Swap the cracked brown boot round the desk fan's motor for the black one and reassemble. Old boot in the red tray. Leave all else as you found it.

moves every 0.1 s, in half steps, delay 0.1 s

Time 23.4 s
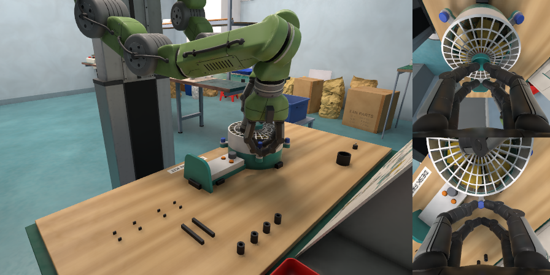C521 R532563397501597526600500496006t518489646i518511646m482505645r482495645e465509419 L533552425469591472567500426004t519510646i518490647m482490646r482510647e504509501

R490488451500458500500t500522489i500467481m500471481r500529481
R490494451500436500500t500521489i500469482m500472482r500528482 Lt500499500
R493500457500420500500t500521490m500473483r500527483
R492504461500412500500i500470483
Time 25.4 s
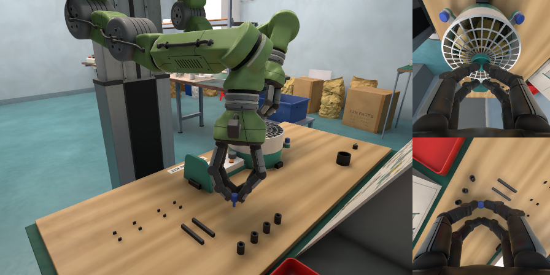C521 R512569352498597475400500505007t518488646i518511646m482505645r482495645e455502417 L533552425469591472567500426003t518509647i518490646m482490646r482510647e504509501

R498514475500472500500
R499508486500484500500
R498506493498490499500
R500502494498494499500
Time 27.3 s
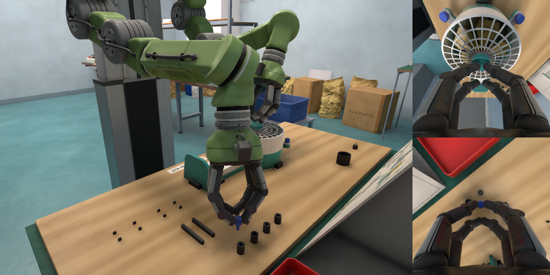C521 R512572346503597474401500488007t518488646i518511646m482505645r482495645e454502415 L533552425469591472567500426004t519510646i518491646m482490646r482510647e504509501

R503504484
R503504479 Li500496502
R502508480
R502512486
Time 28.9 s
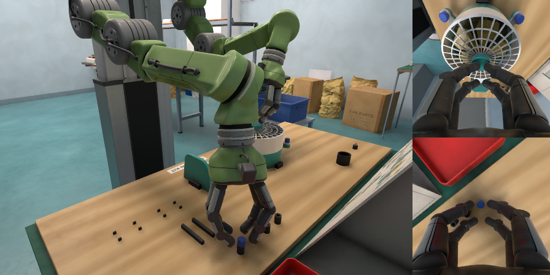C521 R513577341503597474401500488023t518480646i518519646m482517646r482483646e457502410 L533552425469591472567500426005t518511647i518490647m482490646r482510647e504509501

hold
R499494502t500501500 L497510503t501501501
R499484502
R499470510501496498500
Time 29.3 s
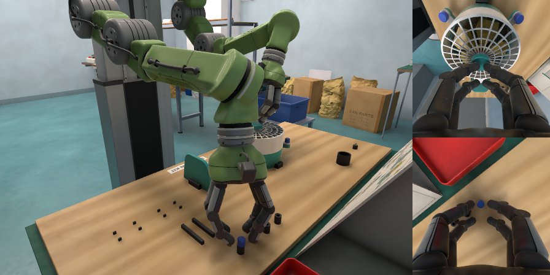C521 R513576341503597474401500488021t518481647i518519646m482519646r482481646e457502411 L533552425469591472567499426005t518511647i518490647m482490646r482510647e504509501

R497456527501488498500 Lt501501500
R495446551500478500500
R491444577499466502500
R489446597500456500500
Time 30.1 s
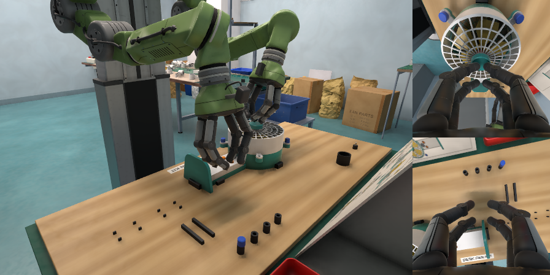C521 R509556376517596479422500437021t518481646i518519646m482519646r482481646e436502434 L533552425469591472567499426005t519511647i518490647m482490646r482510647e504509501

R485490617503444503500e442516548
R485492617502444501500e443514540 Le497498503
R488492617502444501500e446510535 Lt501499500
R488494617502444501500e449506525
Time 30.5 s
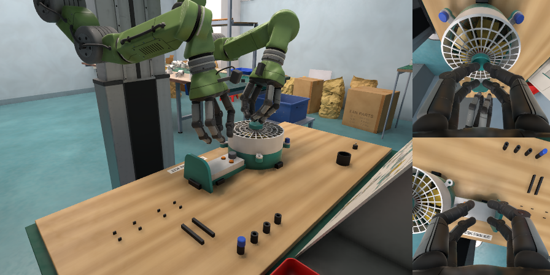C521 R506553402524596487454499411021t518481646i518519646m482519646r482481646e423505444 L533552425469591472567499426004t519510647i518490647m482490646r482510647e504509501

R487496614502446501500
R492502603503452500500
R500520582504460501500
R506536556503472503500
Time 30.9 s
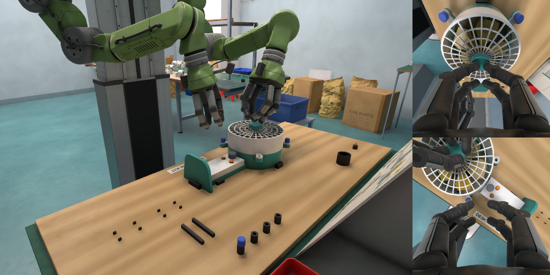C521 R504554424526597496488499401021t518481646i518519646m482519646r482481646e415505446 L533552425470591472567499426004t519510647i518490647m482490646r482510647e504510501

R510546528502486501500
R511544509501494498500 Lt500499501
R506532502
R502522501
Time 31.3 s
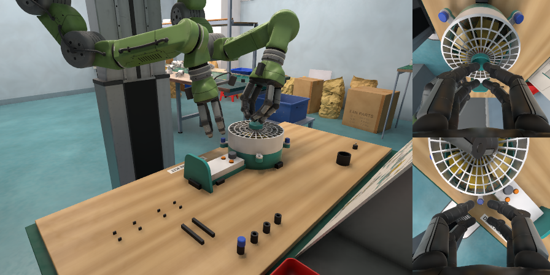C521 R506563428526597499495500400021t518481646i518519646m482519646r482481646e415508446 L533552425470591472567499426004t519509647i518490647m482490646r482510647e504510501

R500512500
R500506500
R499504502 Lt500501500i500497501
hold
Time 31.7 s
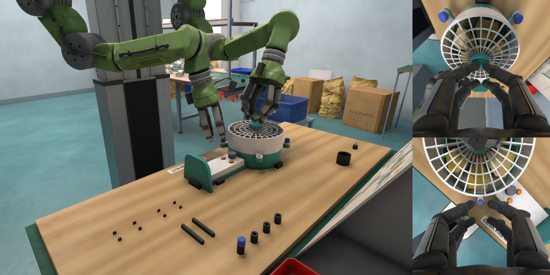C521 R506565428526597499495500400021t518481646i518519646m482519646r482481646e415508446 L533552425470591471567499426004t519509647i518490647m482490646r482510647e504510501

R500502500
hold
Lt499501500
hold
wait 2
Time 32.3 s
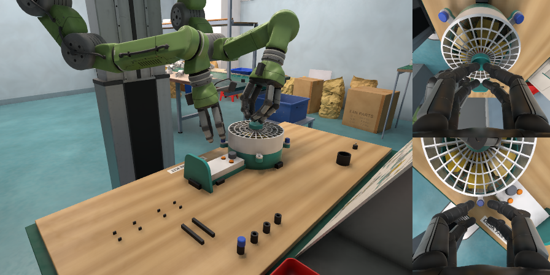C521 R506566428526597499495500400021t518481646i518519646m482519646r482481646e415508446 L533552425469591472567499426004t518510646i518490646m482490646r482510647e504510501

hold
hold
Lt501501500
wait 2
R499504502
R500510503e500512500 Le499500502
R502516501e501516498
R502516501t500504500i500497500m500496500r500504500 Lt501500501i500495503
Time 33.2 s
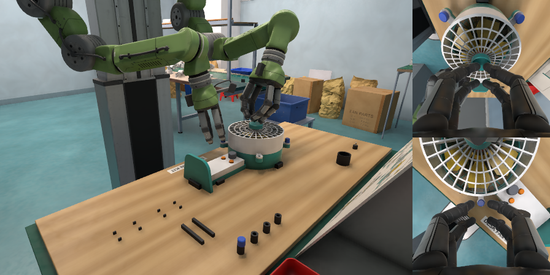C521 R506568428526597499495500400021t518481646i518519646m482519646r482481646e415510446 L533552425469591472567499426004t518510646i518491646m482490646r482510647e504509501

R500512500
R500508500t500504500i500496500m500496500r500504500
Rt500504500i500496500m500495500r500505500
Rt500504500
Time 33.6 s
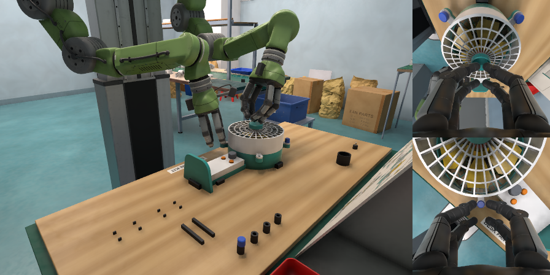C521 R507570428526597499495500400013t518486646i518515646m482514646r482486646e415511446 L533552425469591472567499426003t519510647i518490647m482490646r482510647e504509501

Rt500504500i500496500m500495500r500505500
Rt500499500i500501500m500495500r500505500 Lt500501501
Ri500501500m500495500r500505500
Rm500495500r500505500
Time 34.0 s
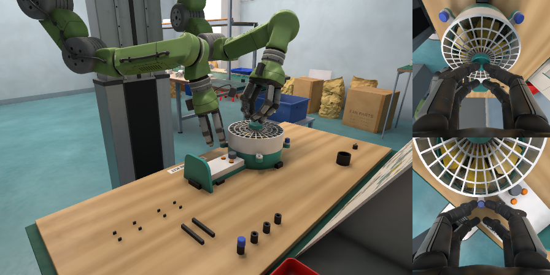C521 R506569428526597499495500400012t518486647i518515646m482509647r482492647e415511446 L533552425469591472567499426003t518509647i518490647m482490646r482510647e504509501

Rt500504499i500496499m500497499r500503499 Li500495502
Rt500516494i500480491m500481490r500519490
Rt500525487i500466481m500468478r500532478 Lt500502500
Rt500529482i500461474m500463472r500537472
R500496500t500528483i500462475
R500492500t500528483i500462475 Li500494502
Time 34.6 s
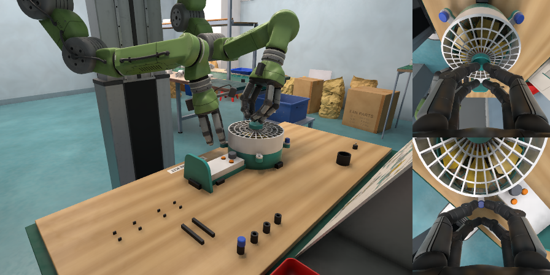C521 R506570428526597499495500400006t518489646i518512645m482505645r482495645e415511446 L533552425469591472567499426003t518510646i518491646m482490646r482510647e504510501

R500486500
R500478500
R500472500 Li500494503
R499472502
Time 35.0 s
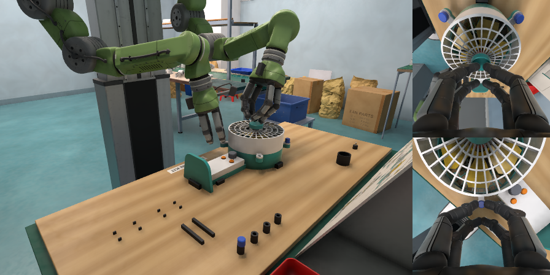C521 R507567428526597499495500400006t518490646i518512646m482505645r482495645e415510446 L533552425469591472567500426004t518510646i518490646m482490646r482510647e504509501

R499484502 Lt501502501
R500494500
R500498500
R499498502
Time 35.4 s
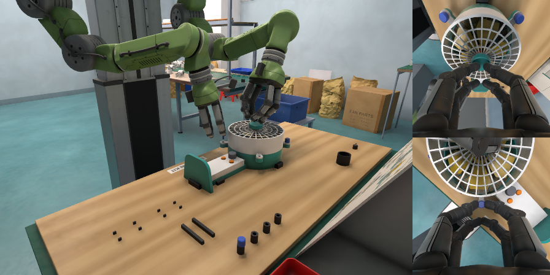C521 R507564428526597499495500400006t518490646i518512646m482505645r482495645e416510446 L533552425469591472567499426004t518510646i518490646m482490646r482510647e504510501

R499498502
Lt500501501
hold
R500500500
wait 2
R500486500t500526484i500463476m500466475r500534475
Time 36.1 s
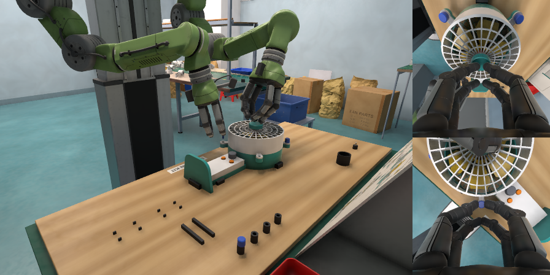C521 R507564428526597499495500400006t518490646i518512646m482505645r482495645e415509446 L533552425469591472567499426004t518510647i518490646m482490646r482510647e504510501

R500472497500502500500t500524486i500465479m500468478r500532478
R501460487500508500500t500522488i500467481m500470480r500530480
R504456471500516500500i500469482m500471481r500529481
R508468446500532500500t500521489i500470483m500472482r500528482
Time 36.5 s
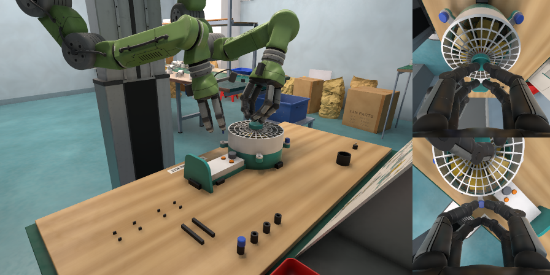C521 R507557426526596498491500400006t518490646i518512646m482505645r482495645e417507446 L533552425470591472567499426004t518510647i518490646m482490646r482510647e504510501

R509486423499546502500t500520490i500470484m500473483r500527483
R511498409499554502500i500471484m500473484r500527484 Lt501501501i500493503
R513504400500558500500m500474484r500526484
R515508396500558500500t500520490i500472485
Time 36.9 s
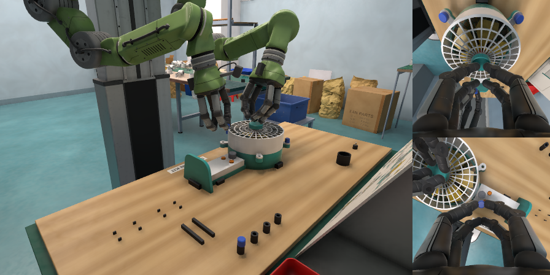C521 R509554408523597489457500410007t518489646i518512646m482505645r482495645e426508443 L533552425470591472567499426004t519510647i518490647m482490646r482510647e504510501

R515508396497560500500
R517508395497560500500
R519508394497560500500 Li500494503
R519510394497558500500 Lt500501500
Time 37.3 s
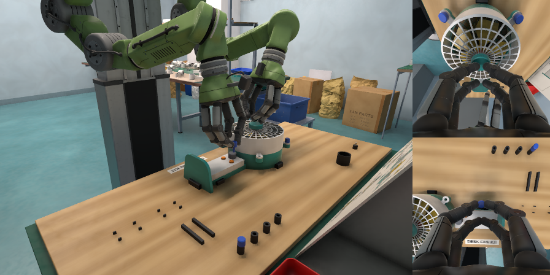C521 R513556385516597480422500438007t518489646i518512646m482505645r482495645e439509434 L533552425470591472567499426004t519510647i518490647m482490646r482510647e504510501

R519514400497554500500
R517526411498548499500
R514538424498540499500
R510544440497528500500
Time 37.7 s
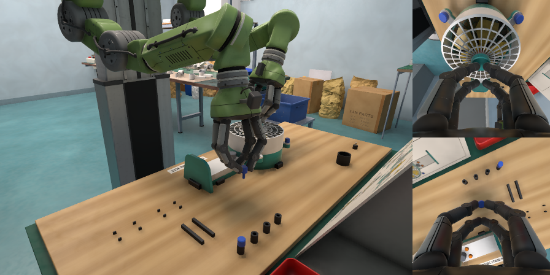C521 R516561363507597476404500472007t518489646i518512646m482505645r482495645e452508423 L533552425469591472567500426004t518510647i518490647m482490646r482510647e504509501

R507544456497520500500
R505536473498512499500
R503524484498506499500
R502514491498504499500 L497510503499500502500
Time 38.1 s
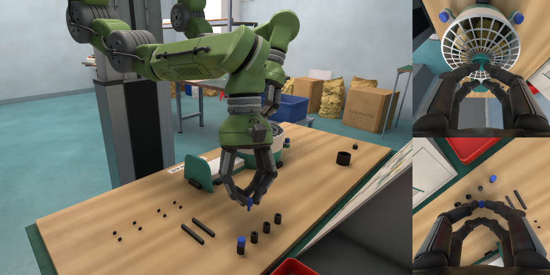C521 R518569354503597475401499485007t518489646i518512646m482505645r482495645e456508418 L533552425469591472567500426004t518510647i518490647m482490646r482510647e504509501

R502506494
R500504497498502499500
R500504497
hold
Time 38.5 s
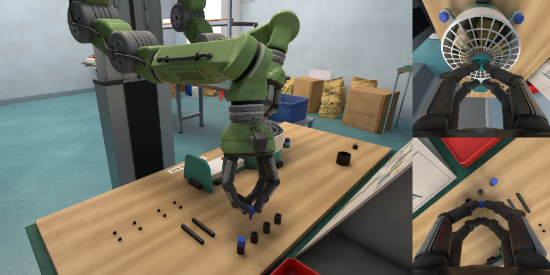C521 R518571353503597474401500488007t518489646i518512646m482505645r482495645e456508417 L533552425469591472567499426004t518510647i518490647m482490646r482510647e504510501

hold
Li500493502
hold
hold
hold
Li500494503
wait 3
R501502493
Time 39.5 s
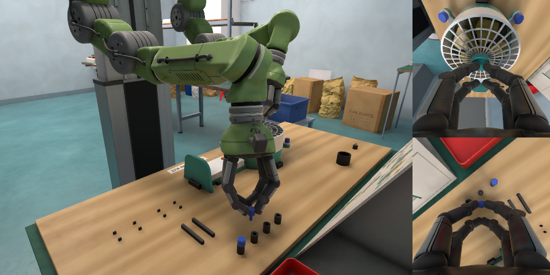C521 R519571353503596474401500488007t518489646i518512646m482505645r482495645e456508417 L533552425469591471567499426004t518510646i518490646m482490646r482510647e504510501

R502504486
R503506481 Li500494503
R502508480
R502510486
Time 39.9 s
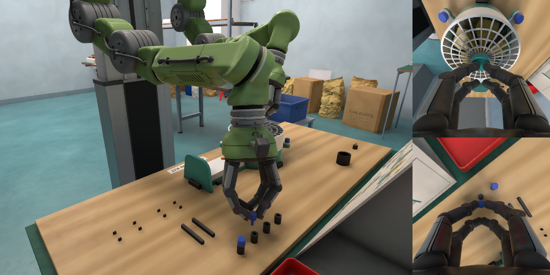C521 R519573349503597474401500488007t518489646i518512646m482505645r482495645e458507414 L533552425469591471567499426004t518510646i518490646m482490646r482510647e504510501

R501512493
R500514497
R498514499t500515493i500479490m500480489r500520489 Lt500501501
R499512502t500505498i500492497m500493497r500507497
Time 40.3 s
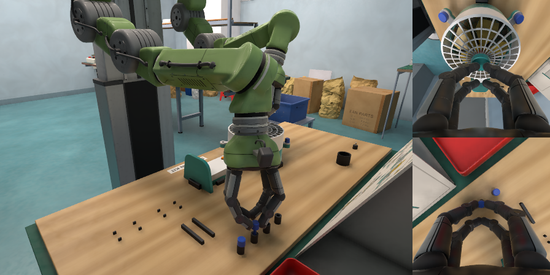C521 R519576348503597474401500488007t518489646i518512646m482505645r482495645e459508413 L533552425469591471567499426004t518510646i518490646m482490646r482510647e504510501

R499508502t500499500i500501500m500501500r500499500
R499504502t500499500i500501500m500501500r500499500 Lt500502501
Rt500499500i500501500m500501500r500499500
Rt500498500i500502500m500502500r500498500
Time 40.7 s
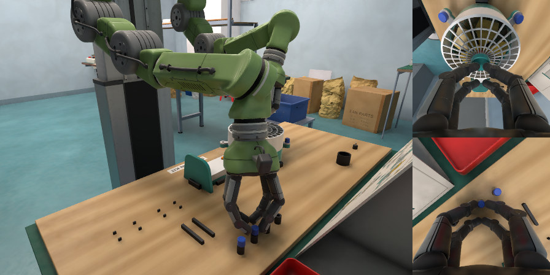C521 R519577347503596474401500488011t518487647i518514646m482507646r482493646e459508414 L533552425469591471567499426004t518510647i518490647m482490646r482510647e504510501

Rt500494500i500505500m500507500r500493500
Rt500493500i500507500m500510500r500490500
Rt500496500i500504500r500491501
Ri500501500m500506501r500494501 Li500495503
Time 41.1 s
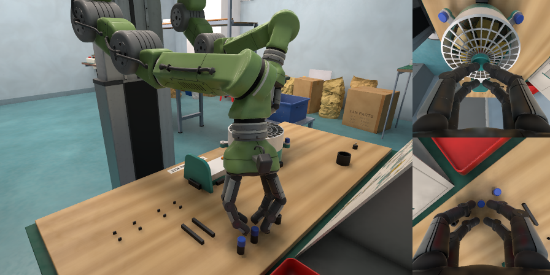C521 R519577347503596474401500488023t518481647i518519646m482514646r482486646e459508414 L533552425469591471567499426004t518510647i518490647m482490646r482510647e504510501

hold
L497508503t500505501i500492503m500497500r500503500
R499490502m500501500r500499500 L497502503t500511500i500485502m500492500r500508500
R500478503501502498500 L499492502500496500500t500513500i500482502m500491500r500509500
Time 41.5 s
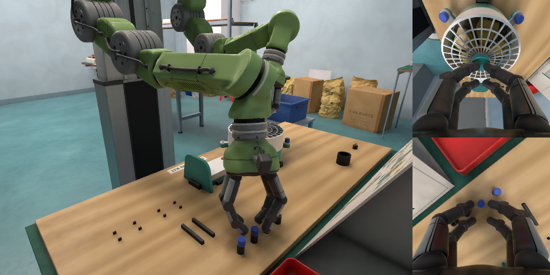C521 R519576347503596474401500488023t518480647i518520646m482518647r482482647e459508414 L533552425469591472567500426010t518514647i518488647m482488646r482513647e504509501

R504464520506506500500 L503482500503482497500i500482501
R507454541510514501500t500503500i500498500m500497500r500503500 L510476498508466494500t500501500i500494500r500503500
R513454570517524502500t500505500i500496500m500495500r500505500 L520484496514448491500t500497500i500504498
R519460594524532500500t500505500r500505500 L527494494516434490500i500508498
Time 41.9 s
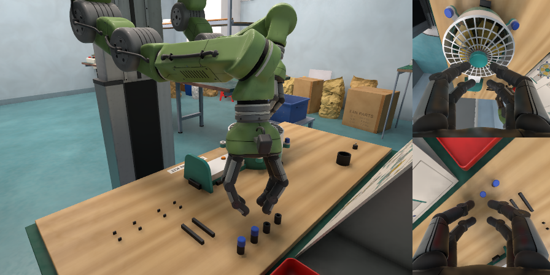C521 R521568356501598481400501498019t518483647i518518646m482517647r482483647e460505416 L536548424480594471583500445031t518521647i518474648m482481646r482519647e503510502

R524464606528536498500t500505500i500496500m500495500r500505500 L532500491519426490500
R524466612530538497500t500505500i500496500m500495500r500505500 L535502491522424493500
R524466612531540495500i500496500 L535504491522422496500
R521466612529540494500i500496500 L535504494523422499500
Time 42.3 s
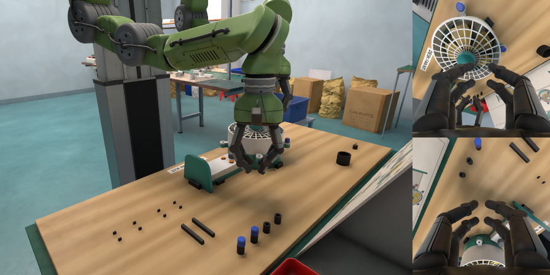C521 R526560380502600501404501526008t518489647i518513646m482511647r482489647e460504421 L544549422499598481600501499023t518519647i518480646m482481647r482519647e505510497

R521466612529540491500t500503499i500497499m500496499r500504499 L535504496521422503500
R519466612529540488500t500501500i500498500m500499500r500501500 L537502498522424506500
R519468612529540485500 L537502500520424510500
R519468612527538484500t500499500m500501500r500499500 L538504502518422513500
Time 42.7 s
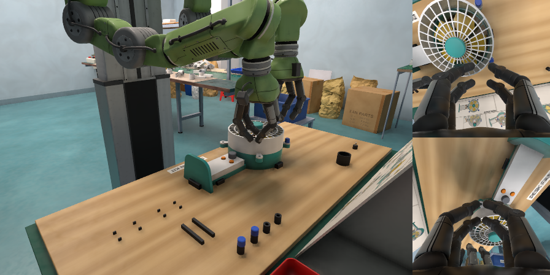C521 R531553405514597519416501554004t518491646i518511646m482509646r482491646e455507428 L553550422500600499583501556023t518519647i518480646m482481647r482519647e512507486

R515472604525536484500t500499500m500501500r500499500 L539504505517424515500
R514478593522532484500e462524531 L537504506514424518500e545472467
R510494570515524489500 L535506509511426518500e543470479
R507508543509514492500 L529508509508430518500e540482488
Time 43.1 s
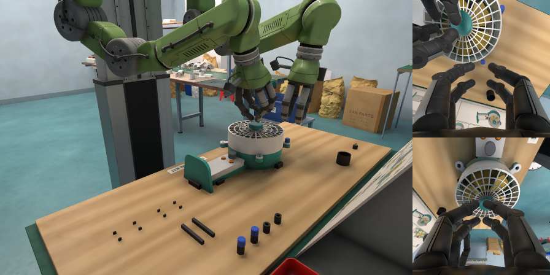C521 R535548424529592527431500573004t518490646i518510646m482510646r482490646e447513435 L561551424485599506538500592023t518519647i518480646m482481647r482519647e522501479

R504516522 L518522510504442517500
R501516508 L506536508502458513500
R500514503 L496544505500476506500
R499510502 L490546502
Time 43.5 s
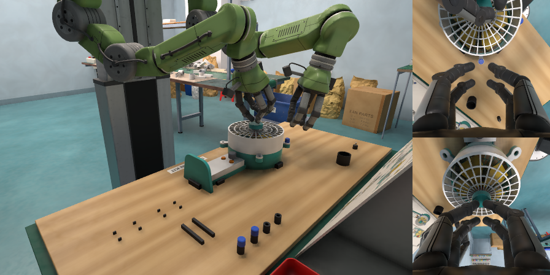C521 R536552427531591528433500574004t518490646i518510646m482510646r482490646e446515435 L563559425474597502506499600023t518519647i518480646m482481647r482519647e526505479

R496506502 L490536502
L494522500
R497508500i500500501 L497512500
L499506502
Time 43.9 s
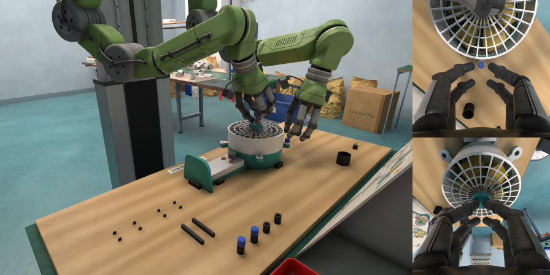C521 R536552427532591528433500574004t518490646i518510646m482510646r482490646e446515435 L562565425474597502505500600023t518519647i518480646m482481647r482519647e525509480

L499504502
Rt500500501
hold
L498500499
Rt501499501
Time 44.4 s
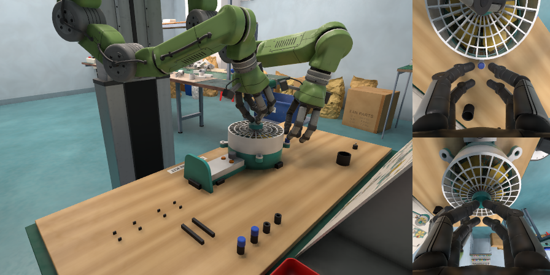C521 R536552427531591528433500574003t518491647i518510646m482510646r482490646e446515435 L562565425475597501505500600023t518519647i518480646m482481647r482519647e525509480

hold
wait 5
Rt501498500i500501501
L499502502
L499506502
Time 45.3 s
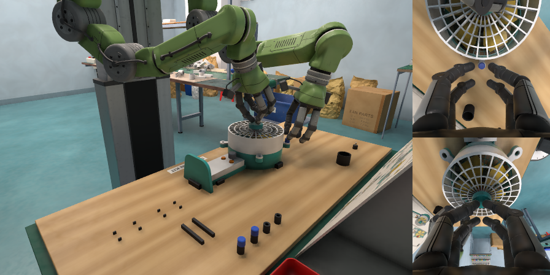C521 R536552427531591528433500574003t519490646i518510646m482510646r482490646e446515435 L562566425475597501505500600023t518519647i518480646m482481647r482519647e525509480

L500510500
L500512500
L499514502t500494500i500505500m500505500r500495500
Rt500498501 L500512503
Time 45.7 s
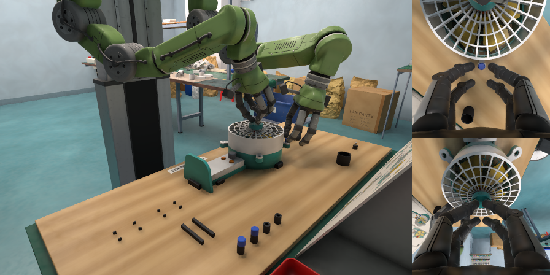C521 R536552427531591528433500574003t519490646i518509646m482510646r482490646e446515435 L562569425474597501505500600021t518518647i518481646m482482647r482518647e525511480

L500508503t500494500m500505500r500495500
Lt500494500i500505500m500505500r500495500
Ri500502501 L498500499t500494500i500505500m500505500r500495500
Lt500499500i500499500m500505500r500495500
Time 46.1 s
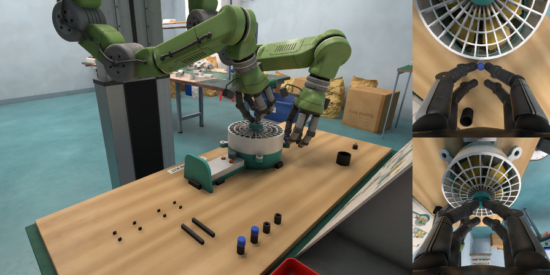C521 R536552427531591528433500574003t519490646i518509646m482510646r482490646e446515435 L562570425475597501505500600010t518512648i518486647m482488647r482512647e525511480

Lt500500499i500499500m500505500r500495500
Lm500505500r500495500
Ri500503501 Lm500505500r500495500
Rt500499502i500503502 Lt500488495i500515494m500513493r500487493
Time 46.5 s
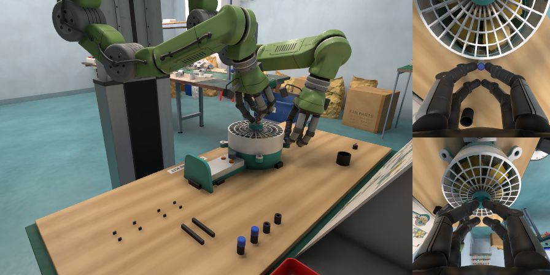C521 R536552427531591528433500574003t519490646i518510646m482510646r482490646e446515435 L562570425474597501505500600010t518512647i518486646m482494647r482506647e525511480

Lt500477488i500530484m500527482r500473482
Rt500498502 Lt500469481i500540473m500537471r500462470
Li500539474m500536473r500464472
Rt500497501 L500494500r500464473
L500490500
L500484500t500471483
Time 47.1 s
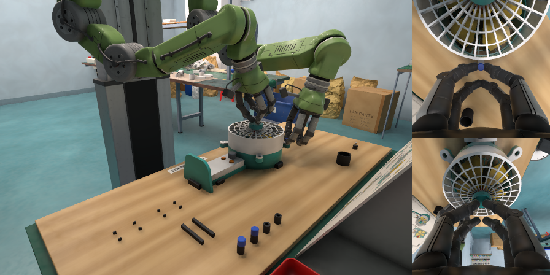C521 R536552427531591528433500574003t519491647i518510647m482510646r482490646e446515435 L562570425475597502505500600006t518510646i518488646m482495645r482504645e525511480

Ri500503501 L498476499
Rt500496501 L498470499
L500472500
Ri500503501 L497486503
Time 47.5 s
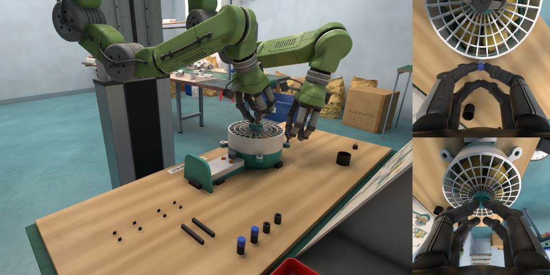C521 R536552427531591528433500574003t518490647i518510647m482510646r482490646e446515435 L562565425475597501505500600006t518510646i518487646m482495645r482504645e525509480

Rt500497501 L499494502
L499498502
L499496502
hold
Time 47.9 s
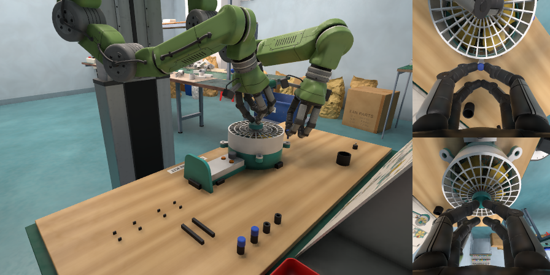C521 R536552427531591528433500574003t518490646i518510646m482510646r482490646e446515435 L562564425475597501505500600006t518510646i518487646m482495645r482504645e525509480

hold
hold
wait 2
R496500502i500504501 L500484500t500473484i500537476m500534476r500466475
R496492499 L498466499t500475486i500535479m500531479r500468478
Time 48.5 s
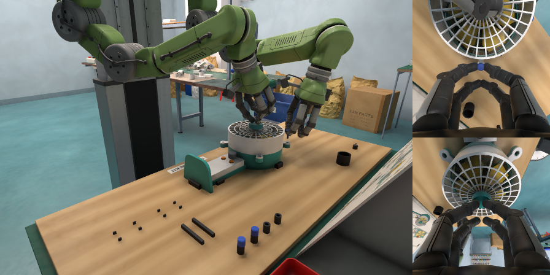C521 R536552427531591528433500574005t518489647i518510647m482510646r482490646e446515435 L562562425475597501505500600006t518510646i518487646m482495645r482505645e525508480

R486480488i500503501 L495452493500510500500t500476487i500533481m500529481r500470480
R471472472t500501499i500499500 L490448484500526500500t500477488i500531482m500528482r500472481
R450480448499500502500t500502499i500497499 L481460467500550500500t500478488i500530483m500527483r500473482
R433492425497500503500t500502499 L471478451500570500500t500479489i500529484r500473483
